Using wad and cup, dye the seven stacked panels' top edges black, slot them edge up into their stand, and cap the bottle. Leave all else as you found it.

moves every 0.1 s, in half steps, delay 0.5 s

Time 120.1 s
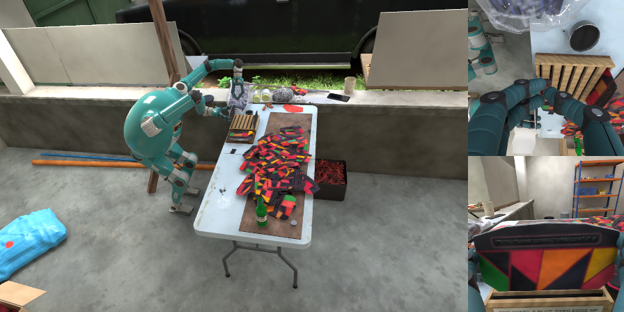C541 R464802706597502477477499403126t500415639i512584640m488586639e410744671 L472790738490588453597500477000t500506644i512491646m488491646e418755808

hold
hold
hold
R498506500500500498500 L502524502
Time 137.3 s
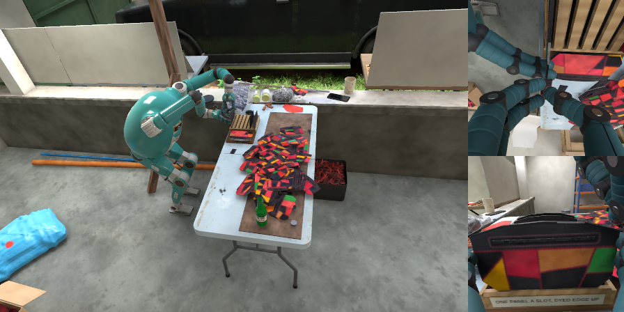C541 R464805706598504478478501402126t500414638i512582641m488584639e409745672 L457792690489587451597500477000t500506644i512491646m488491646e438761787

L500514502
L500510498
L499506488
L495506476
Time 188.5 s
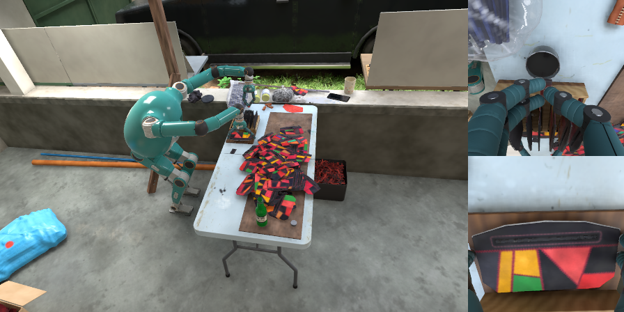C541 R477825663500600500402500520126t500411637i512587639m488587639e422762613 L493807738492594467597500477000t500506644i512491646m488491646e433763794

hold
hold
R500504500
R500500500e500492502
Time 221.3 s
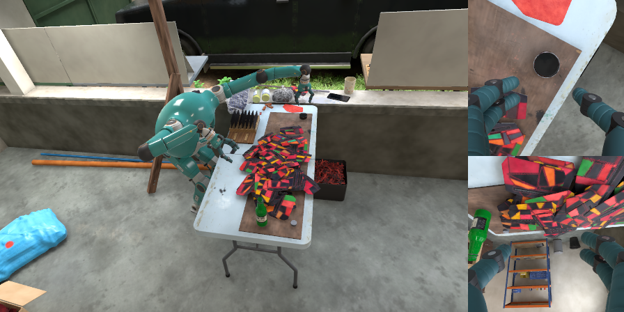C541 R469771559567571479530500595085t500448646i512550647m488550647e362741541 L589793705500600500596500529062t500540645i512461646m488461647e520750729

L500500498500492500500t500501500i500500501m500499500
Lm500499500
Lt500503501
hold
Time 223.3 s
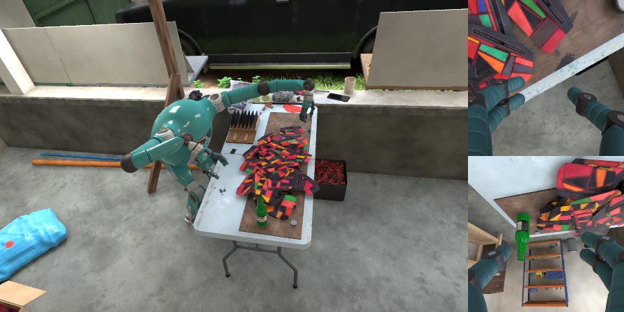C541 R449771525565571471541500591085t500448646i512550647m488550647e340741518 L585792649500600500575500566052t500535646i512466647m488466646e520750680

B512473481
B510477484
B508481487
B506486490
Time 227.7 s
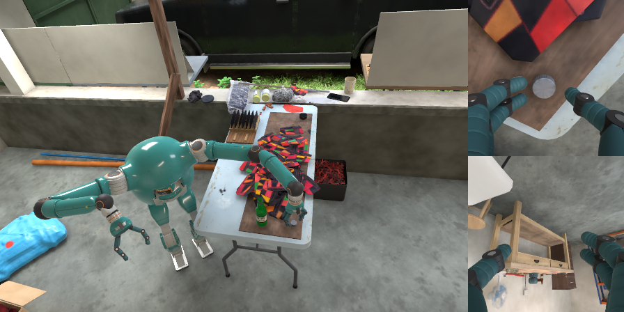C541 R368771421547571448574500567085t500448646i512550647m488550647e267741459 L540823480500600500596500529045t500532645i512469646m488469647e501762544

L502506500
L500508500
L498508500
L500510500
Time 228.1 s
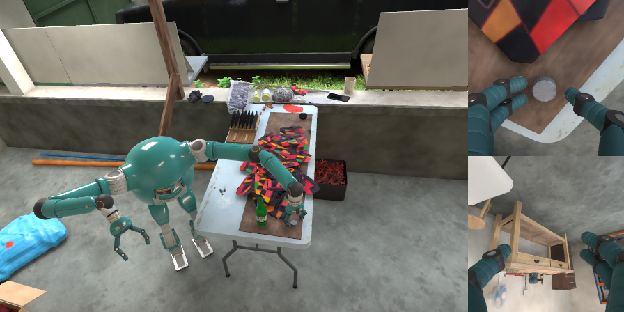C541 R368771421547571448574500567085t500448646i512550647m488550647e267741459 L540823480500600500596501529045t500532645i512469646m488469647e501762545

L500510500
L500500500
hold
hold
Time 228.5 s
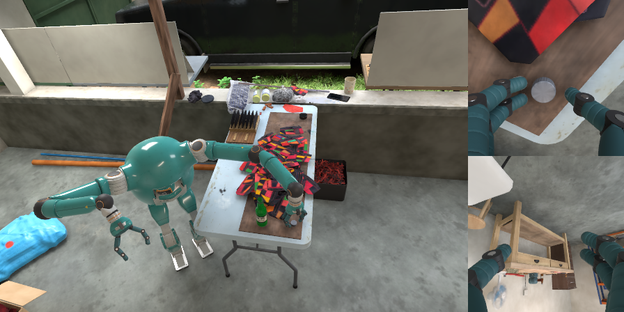C541 R368771421547571448574500567085t500448646i512550647m488550647e267741459 L540824480500600500596501529045t500532645i512469646m488469647e501763544

hold
hold
hold
hold
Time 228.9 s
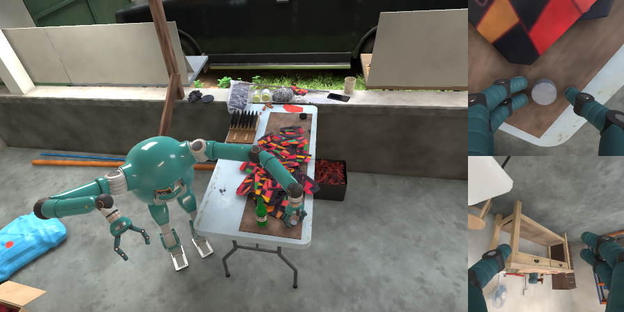C541 R368771421547571448574500567085t500448646i512550647m488550647e267741459 L540825480499600500596501529045t500532645i512469646m488470646e501763544

hold
Lt500496500i500504500m500504500
Lt500489500i500512500m500512500
Lt500489500
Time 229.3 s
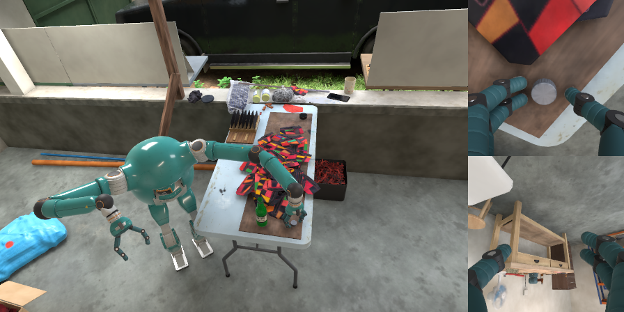C541 R368771421547571448574500567085t500448646i512550647m488550647e267741459 L540825480500600500596501529046t500532645i512469646m488470646e501763544

Lt500488500i500512500m500512500
Lt500497499i500502499m500502499
Lt500486494i500510496m500510496
Lt500475488i500519492m500519492
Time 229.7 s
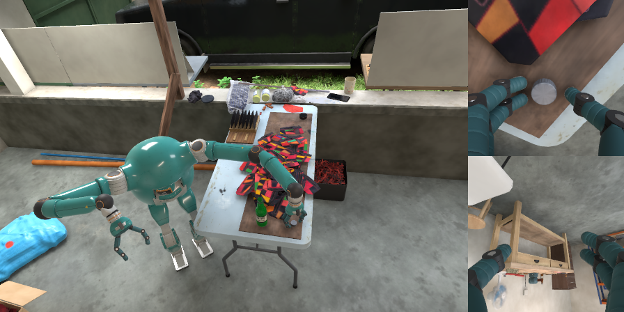C541 R368771421547571448574500567085t500448646i512550647m488550647e267741459 L540825480499600500596501529042t500530645i512471646m488471646e501763544

Lt500471485i500523490m500523490
Lt500473486i500522491
Lt500473486i500523491m500524490
L500494500
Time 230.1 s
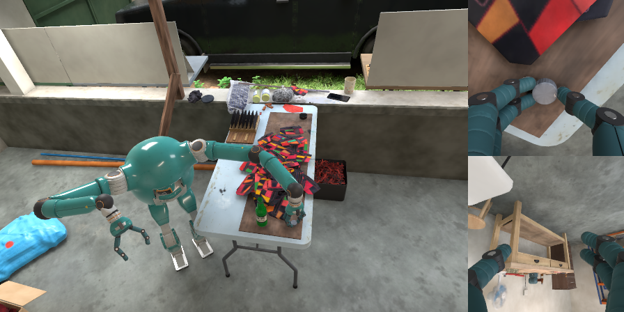C541 R368771421547571448574500567085t500448646i512550647m488550647e267741459 L540825480500600500596501529024t500521646i512480647m488480647e501763544

L500470500
L500444500
L500434500
L500438500
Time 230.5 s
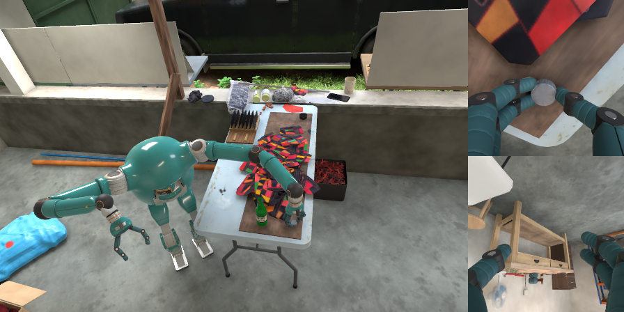C541 R368771421547571448574500567085t500448646i512550647m488550647e267741459 L540825480500600500596501529020t500518644i512481646m488481646e501763544

L500462500
hold
L500500500
L500500500
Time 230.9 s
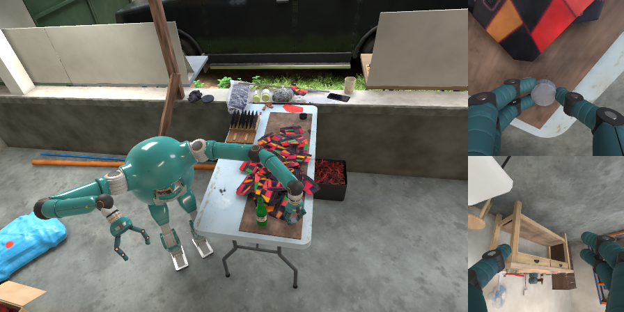C541 R368771421547571448574500567085t500448646i512550647m488550647e267741459 L540818480500600500596501529020t500518644i512481646m488481646e501761544

R504500502 L498496500
R523506509500498500500 L492476498500498500500
R547512517498496498500 L484450499498496500500
R576518526498496496500 L472420500496494502500
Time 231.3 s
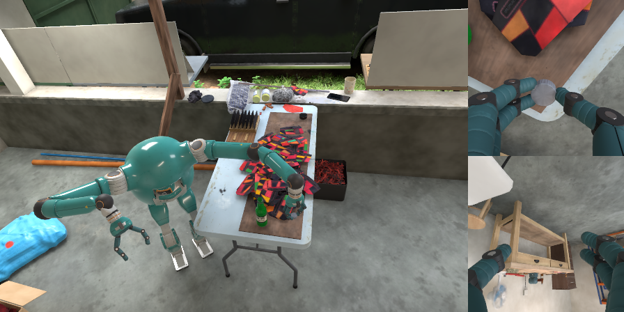C541 R368771421547571448574500567085t500448646i512550647m488550647e267741459 L540810480500600500596501529020t500518644i512481646m488481646e500757544

R596524534498494496500 L462398498496492504500
R606526538498492496500e601490446 L454390497496490504500
R608526538496492496500e609490453 L448394497496490502500
R606526538496492496500 L436404496496492502500
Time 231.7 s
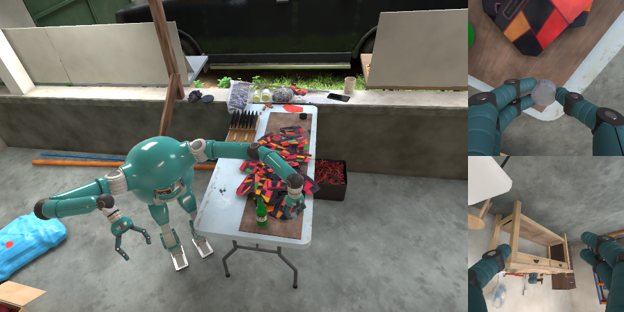C541 R370771421548571448574500568085t500448646i512550647m488550647e268741458 L539808480500600500596500529020t500518644i512481646m488481646e500756544

R606526538498492496500 L422412495496492504500
R606526538498492496500 L412420495496492504500e491462513
R606526538496492496500 L406430496496492504500e489456513
R606526538496492496500 L401432494496490504500e485454509
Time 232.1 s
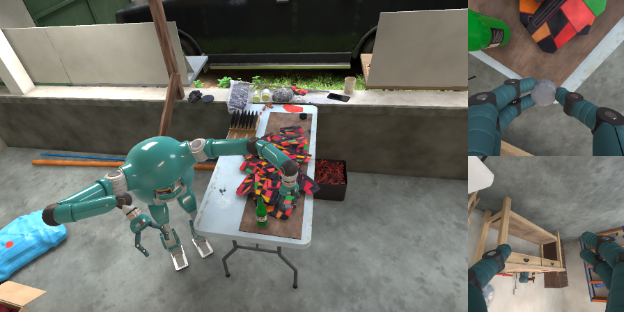C541 R390776428552569449571499571085t500448646i512550647m488550647e286739447 L531787480498600496594503535020t500518644i512481646m488481646e499748546

R606526538496492496500 L401432494496490504500e484460501
R606526538498492494500 L401432494496492504500
R602526536498492494500 L401434494496492504500
R584520529498494496500e575514518 L399440494496490504500
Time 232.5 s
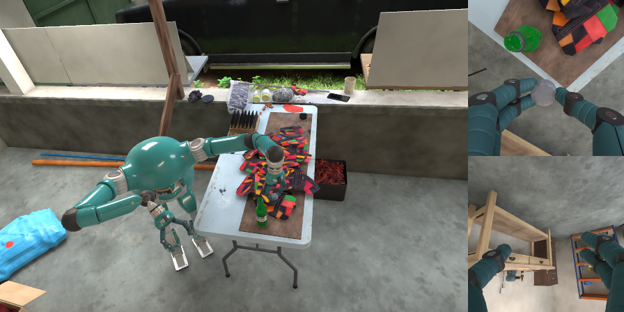C541 R417783437557566451566500575085t500448646i512550647m488550647e318740438 L512765479497600493591506542020t500518644i512481646m488481646e497738549

R559514521498496498500 L397452494494490504500
R531506510 L401496494492488506500
L409542493492486506500
L434560496494488506500
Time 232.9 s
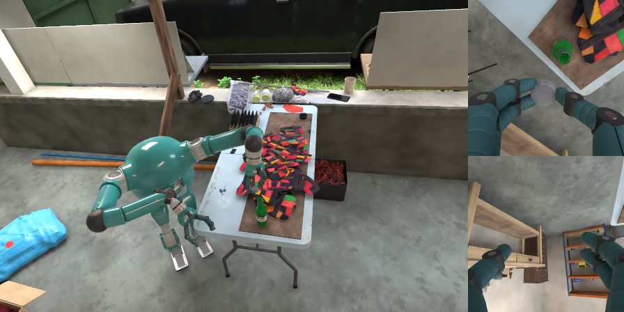C541 R438788444561563452562500578085t500448646i512550647m488550647e336744439 L493752478495599490588509547020t500518644i512481646m488481646e494732549

L458552499496490504500
L480530499
Le500496508
hold
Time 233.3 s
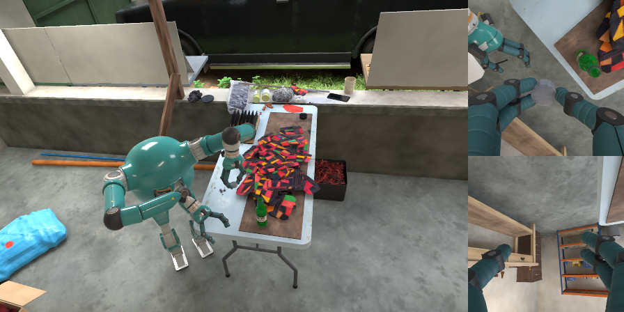C541 R452791449563562453560500580085t500448646i512550647m488550647e349746442 L468745477494599484583514555020t500518644i512481646m488481646e492728547

hold
B499500501
Lt500474487 B493501511
B483502527
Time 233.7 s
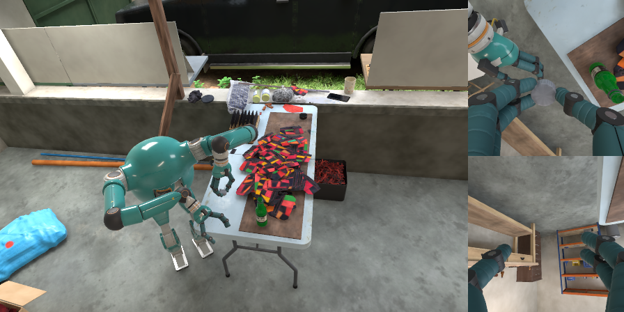C541 R452791449563562453560500580085t500448646i512550647m488550647e349746442 L460754477493598481579517559020t500518644i512481646m488481646e493730548

B472503544
L498496508498500500500 B464504556
L498498504 B462505559
B465504554
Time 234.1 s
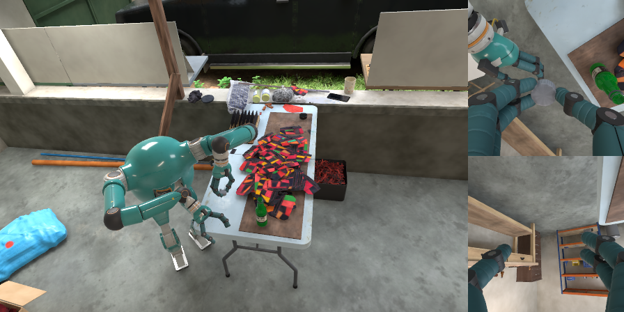C541 R452791449563562453559500580085t500448646i512550647m488550647e350746443 L460754477493598481579517559020t500518644i512481646m488481646e493729551

B473503542
B485502525
hold
hold
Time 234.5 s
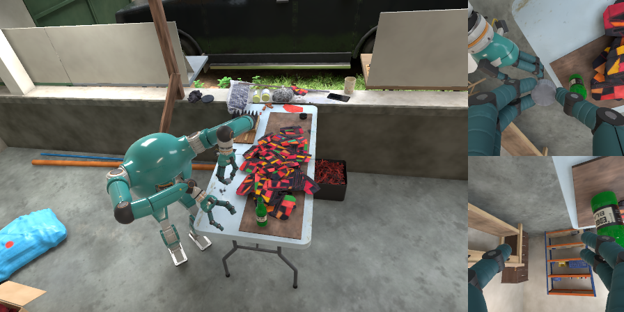C541 R461791471568562461549500587085t500448646i512550647m488550647e360746452 L466754500495598481571517568020t500518644i512481646m488481646e490729575

R502502496500498500500
hold
hold
hold
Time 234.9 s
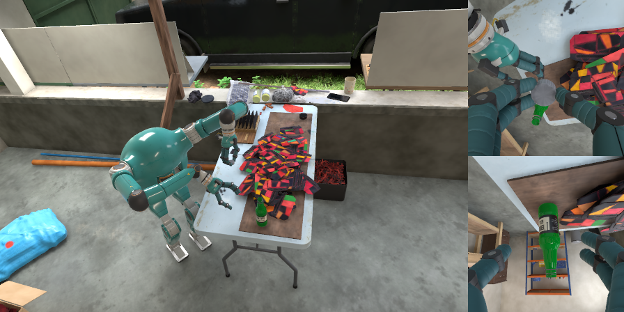C541 R468791497573562470538500593085t500448646i512550647m488550647e370746465 L469753526498598479562518577020t500518644i512481646m488481646e483729604

hold
hold
R516508495498500496500t500502500i500499500m500499500
R535518488497500490500t500505500i500498500m500498500
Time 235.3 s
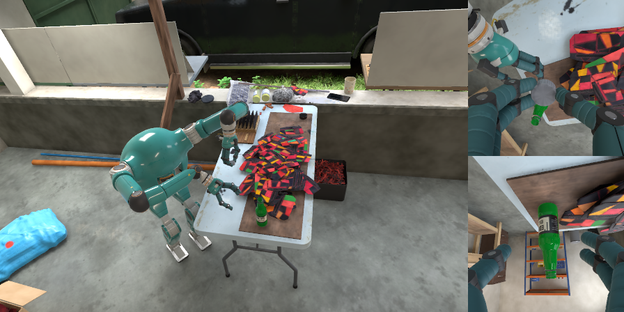C541 R468791496573562471537500593085t500448646i512550647m488550647e370746464 L469754525497598480562517577020t500518644i512481646m488481646e483729603

R555528481495500484500t500501500i500499500m500499500
R569534476493500480500t500503500i500498500m500498500
R575536474493500478500t500499500i500500499m500499500
R573536474493500480500t500502500i500497500m500496500
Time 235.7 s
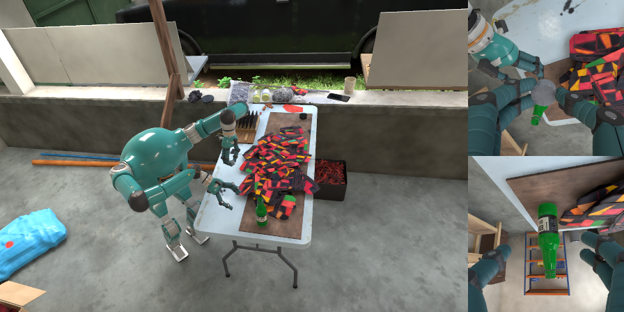C541 R469791496573561470537500593085t500448646i512550647m488550647e371747464 L469754525497598480562517577020t500518644i512481646m488481646e483729603

R561532478495500486500t500502500m500497500e527540520
R551524483497498490500t500512499i500490500m500490500e521526519
R543520483t500501500i500498500m500498500 Lt500474488i500523490m500525489
R537518486t500509499i500491499m500492499
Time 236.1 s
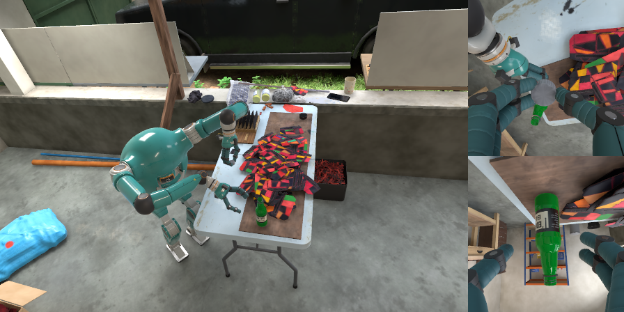C541 R482797491580551468537500593080t500451646i512549647m488549647e376757467 L469754525497598480562517577020t500518644i512481646m488481646e483729603

R529516490t500496500i500503500m500503500
R520510493
R510506495
hold
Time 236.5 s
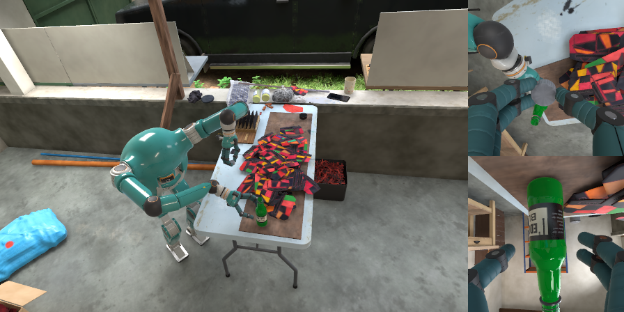C541 R493803487584543467537500593073t500455646i512545647m488545647e381763470 L469754525497598480562517577020t500518644i512481646m488481646e483729603

hold
Rt500505500i500496500m500496500
Rt500512500i500488500m500488500
Rt500512500i500488500
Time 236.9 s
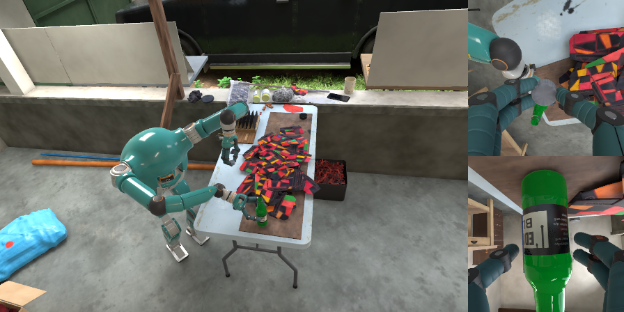C541 R500806484584542467537500593069t500456645i512543647m488543647e384766473 L469754525497598480562517577020t500519644i512482646m488482646e483729603

Rt500512500i500488500m500488500
Rt500501500i500499500m500500499
Rt500507499i500494499m500495499
Rt500520494i500484496m500487497
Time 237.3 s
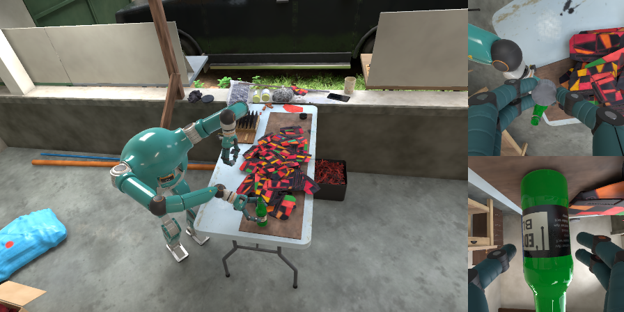C541 R500807484584542467537500593072t500455645i512544647m488544647e384766474 L469754525497598480562517577020t500519644i512482646m488482646e483729603

Rt500531489i500475493m500477494
hold
Rt500532488i500472492m500475493
hold
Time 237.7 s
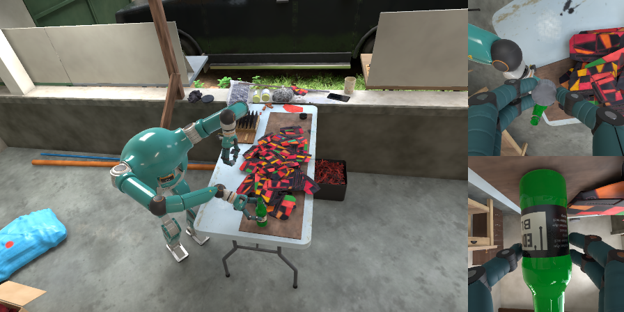C541 R500806484584542467537500593052t500466646i512535647m488533647e384766474 L469754525497598480562518577020t500519644i512482646m488482646e483729603

hold
R500496500
R500486500
R500472500
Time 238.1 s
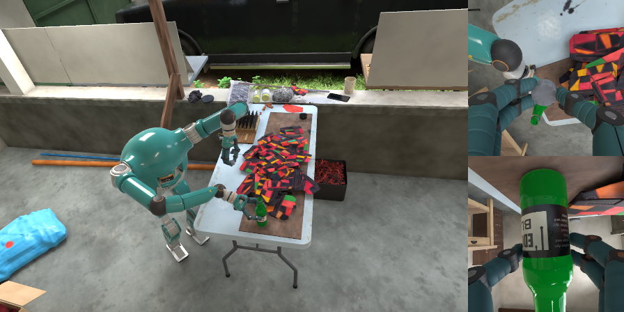C541 R500806484584542467537500593047t500469645i512534646m488531646e384766474 L469754525497598480562518577020t500519644i512482646m488482646e483729603

R496454500
R488444499498500500500 L500498498
R464450496494496502500 L497494482
R438464498492490502500e451460457 L494490462
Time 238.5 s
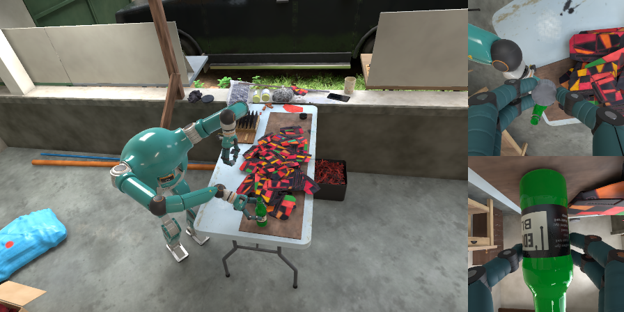C541 R500806484584542467537500593047t500469645i512534646m488531646e384766474 L469754525497598480562518577020t500519644i512482646m488482646e483729603

R420478495490488503500e441464451 L490484440
R412488495488488503500e433472450 L487480425
R410492495488486503500 L487478417
R410494495488486505500 L487476417498502500500
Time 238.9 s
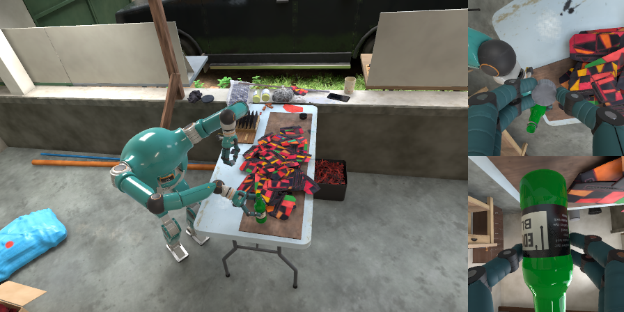C541 R498796484584542467536501593047t500469645i512534646m488531646e381759471 L469753525497598480562518577020t500519644i512482646m488482646e483729602

R410492495488486505500 L487476417
R412492497488488503500 L489478420
R428494496490490503500 L490482434
R450498497492492502500 L493488454
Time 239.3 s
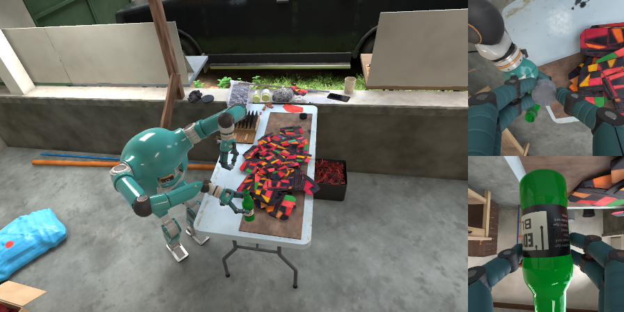C541 R483792483586541470529508595047t500469645i512534646m488531646e370754462 L467750513497598480562517577020t500519644i512482646m488482646e480727591

R476498499e476488493 L499494476
hold
hold
R500502500
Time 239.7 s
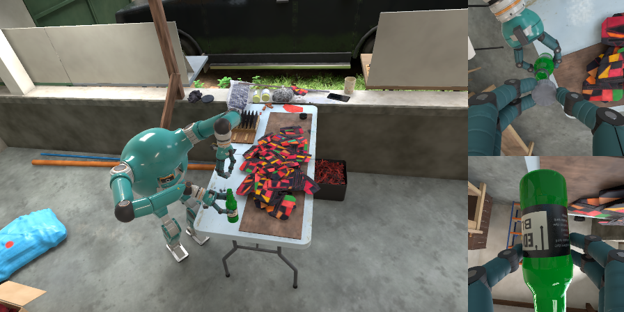C541 R463790483588541475519517597047t500469645i512534646m488531646e353750454 L464745495496598480562518576020t500519644i512482646m488482646e472723573

hold
hold
L492510506500496500500
L483522511500492498500
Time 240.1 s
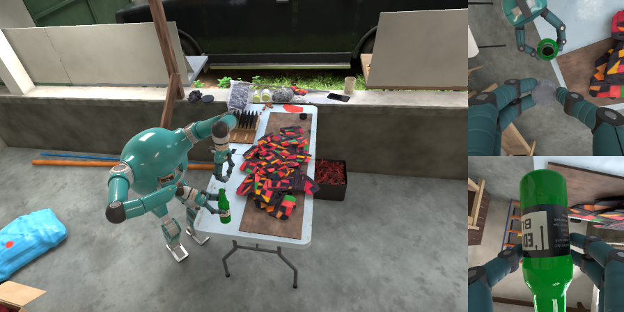C541 R457789483588541477515521597047t500469645i512534646m488531646e347748452 L463744488497598479562518576020t500519644i512482646m488482646e467722566

L473534516498486498500
L469542520498482498500
L473546516500484500500
L481544509500490500500
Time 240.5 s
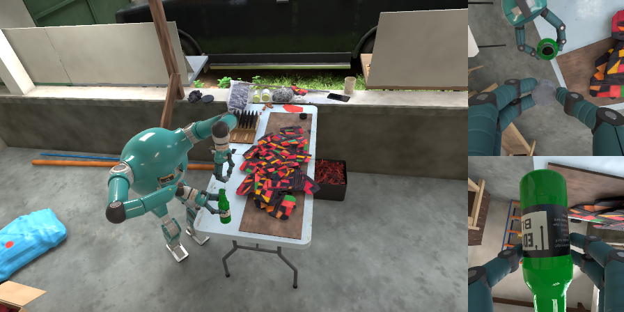C541 R456790483588541477515521597047t500469645i512534646m488531646e347748452 L463744488497598479562518576020t500519644i512482646m488482646e467722566

L490534503500494500500
L496520498
L500510498
hold
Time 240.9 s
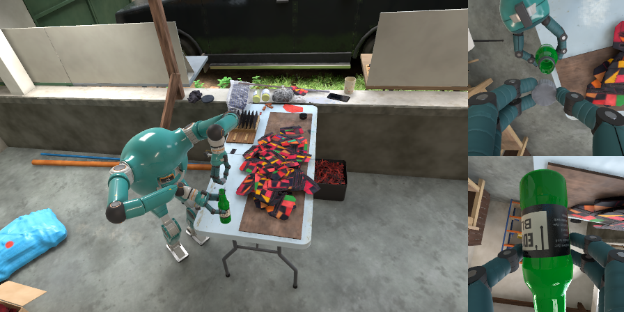C541 R456790483588541477515521597047t500469645i512534646m488531646e347748452 L458752492501598478554518582020t500519644i512482646m488482646e473725573

hold
hold
L500504498
L502512496
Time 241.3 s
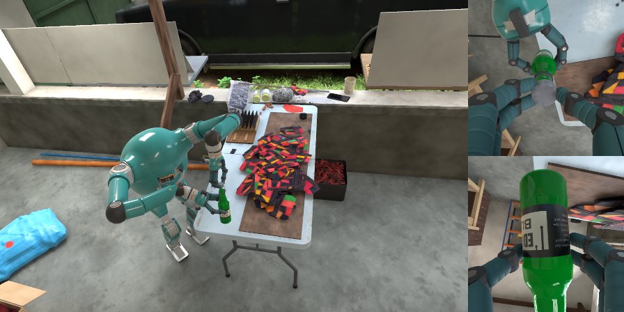C541 R457790483588541477515521597047t500469645i512534646m488531646e347748452 L456758493502598478550518585020t500519644i512482646m488482646e474726573

L502518494
L500518496
L500514498
L500508498
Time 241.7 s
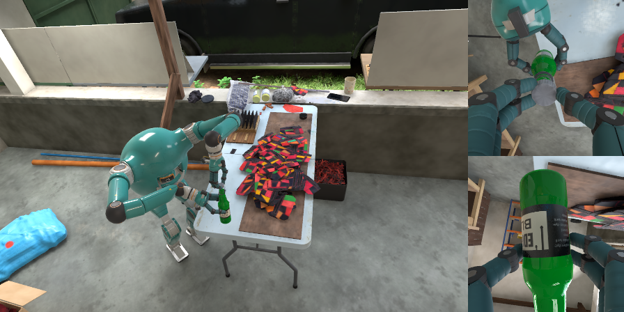C541 R456790483588541477515521597047t500469645i512534646m488531646e347748452 L456758493502598478550518584020t500519644i512482646m488482646e474727573

L500506498
hold
hold
hold
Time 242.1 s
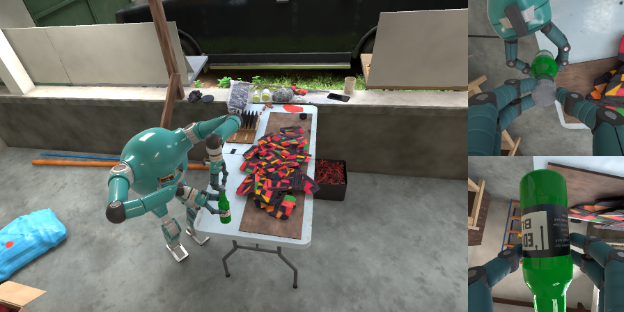C541 R457790483588541477515521597047t500469645i512534646m488531646e347748452 L456762492502598478551518584020t500519644i512482646m488482646e475728573

Lt500473487i500521492
hold
hold
L502504500
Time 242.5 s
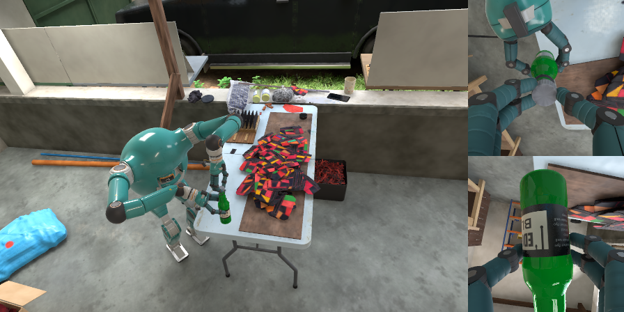C541 R457790483588541477515521597047t500469645i512534646m488531646e347748452 L456763491502598478551518584020t500519644i512482645m488482646e475728573

hold
hold
hold
hold
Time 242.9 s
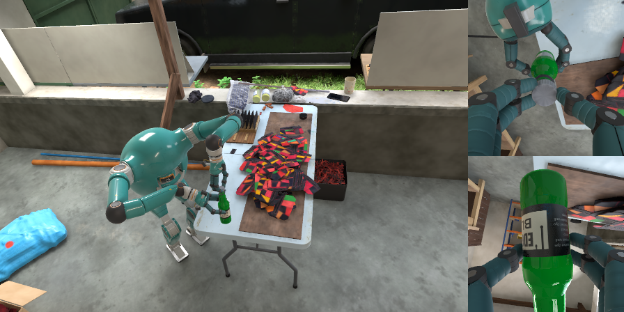C541 R457790483588541477515521597047t500469645i512534646m488531646e347748452 L456763491502598478551518584020t500519644i512482645m488482646e475728573

L500496502
L500492502
L500494500
L498498498
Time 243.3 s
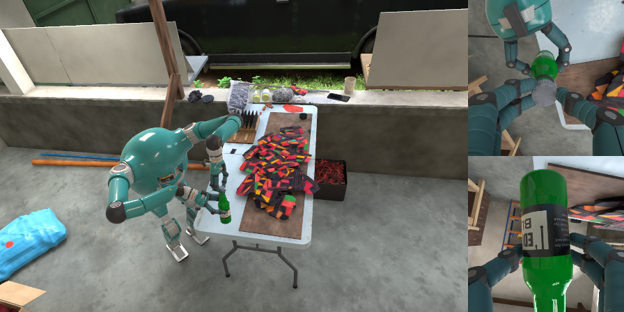C541 R457790483588541477515521597047t500469645i512534646m488531646e347748452 L456763491502597478551518584020t500519644i512482645m488482646e475728573

hold
hold
hold
hold
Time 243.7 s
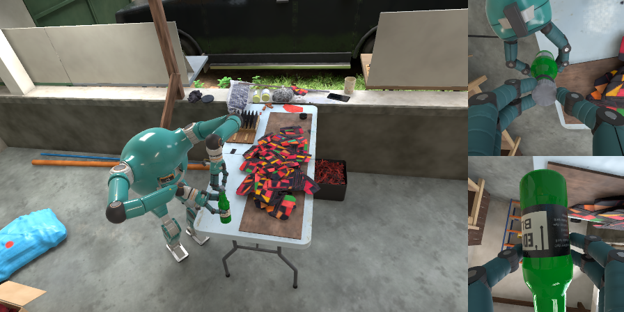C541 R457789483588541477515521597047t500469645i512534646m488531646e347748452 L456762492502598478550518584020t500519644i512482646m488482646e475728573

L500502500
hold
L500504498
L500504498
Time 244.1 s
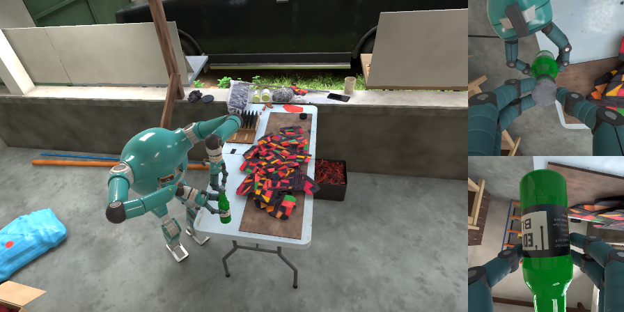C541 R457790483588541477515521597047t500469645i512534646m488531646e347748452 L456762491502598478550518584020t500519644i512482646m488482646e475728573

L500504498
L500504500
L500504500
L500504500
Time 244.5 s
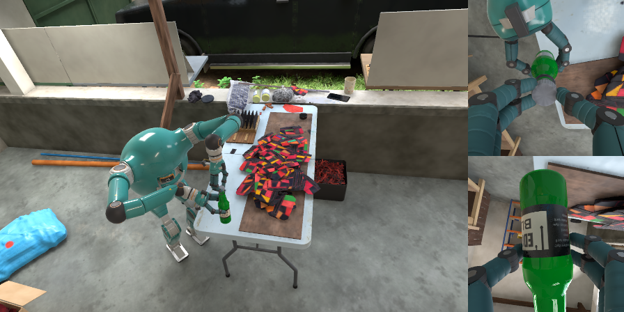C541 R457790483588541477515521597047t500469645i512534646m488531646e347748452 L456762491502598478550518584020t500519644i512482646m488482646e475728573

L500504500
L500504500
L500504498
L500504498
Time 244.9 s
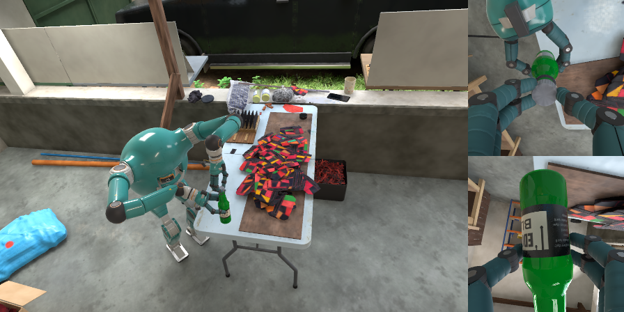C541 R456790483588541477515521597047t500469645i512534646m488531646e347748452 L456763491502598478551518584020t500519644i512482646m488482646e475728572

L500504500
hold
L500502500
hold
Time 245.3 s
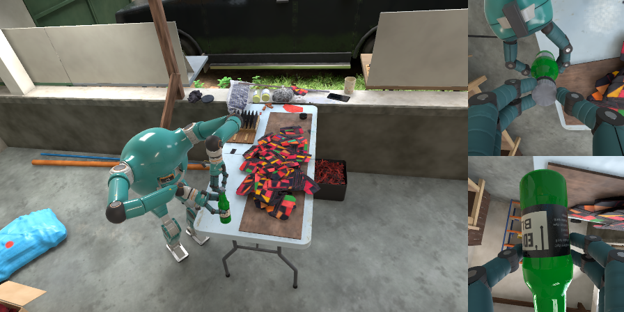C541 R456790483588541477515521597047t500469645i512534646m488531646e347748452 L456764491502598478550518584020t500519644i512482646m488482646e475729572

hold
L502502500502520496500
L502502500501556488500
L502504498503578482500
